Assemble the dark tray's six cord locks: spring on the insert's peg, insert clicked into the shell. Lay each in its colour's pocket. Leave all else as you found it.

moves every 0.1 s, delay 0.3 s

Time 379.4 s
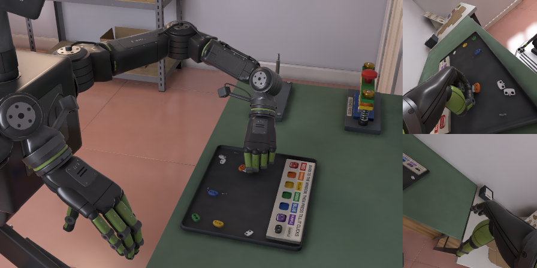C531 R461643421500600500594500466096t515488623i521606624m504606625r487607622l472604602e384626384 L530694537499600496518504598000t517460606i519448607m506456570r490460562l479461556e485638613

L499491501500498500500t500509500i499490500m500500502r500500502l500500502
L498493501500492500500t500514501i498486500m500500502r500500502l500500502
L497496502500485500500
L497497504500476500500t500507500i499493500
L496496504500470500500
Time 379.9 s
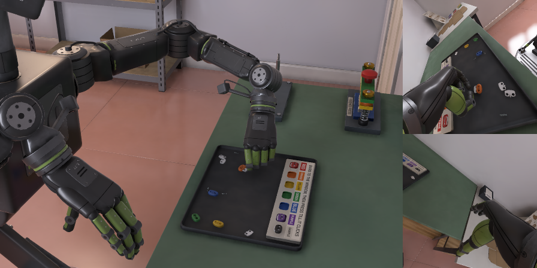C531 R461643421500600500594500466096t515488623i521606624m504606625r487607622l472604602e384626384 L530691538499600496513504599005t517468606i518438608m506457573r490460565l479461559e484637614

L495496504500468500500
L494497504499468500500
L495499503499468500500e487492511
L495500503500468500500e492493506
L495501503500468501500
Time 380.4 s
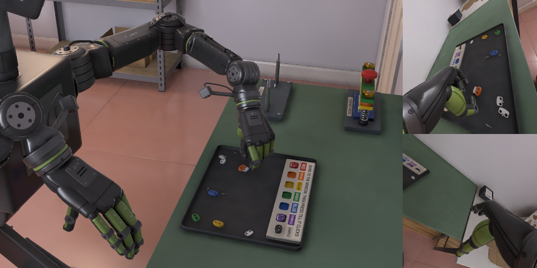C531 R461643421500600500594500466096t515488623i521606624m504606625r487607622l472604602e384626384 L528690540501600497462503592015t517475606i517431608m506457574r490460566l478461560e475635623

L496502504500471501500
L498501503500477500500
L499500502500485500500
L499500501500493500500
hold
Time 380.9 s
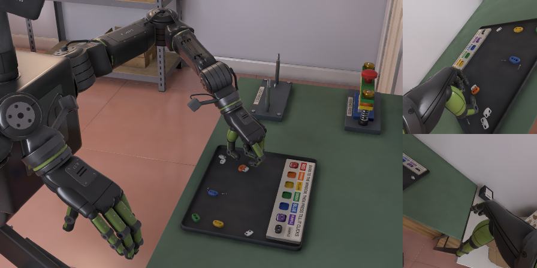C531 R461643421500600500594500466096t515488623i521606624m504606625r487607622l472604602e384626384 L526691542502600497420503560015t517475606i517431608m506457574r490460566l478461560e473634626

L500499500
hold
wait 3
L499502494500499500500
L498505489500498500500
L499506492
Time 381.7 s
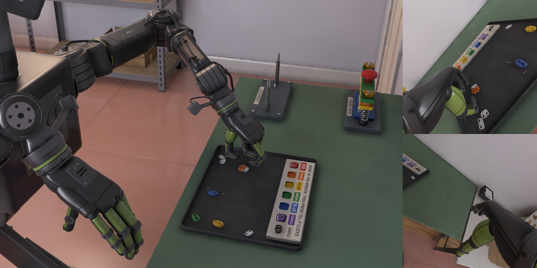C531 R461643421500600500594500466096t515488623i521606624m504606625r487607622l472604602e384626384 L526691542502600498416503555015t517475606i517431608m506457574r490460566l478461560e473634625

L499505497
L499504500
L499502500
L500501500
hold
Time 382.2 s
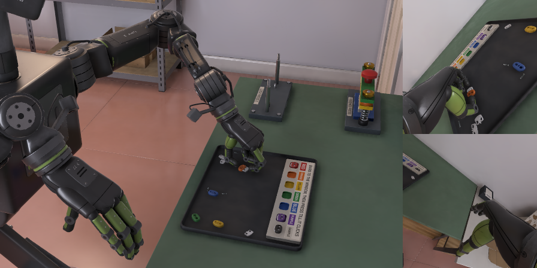C531 R461643421500600500594500466096t515488623i521606624m504606625r487607622l472604602e384626384 L526694539502600498415503553015t517475606i517431608m506457574r490460566l478461560e475634623

hold
hold
Lt500495500i501505500
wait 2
Li500505500
Lt500503500i500501500
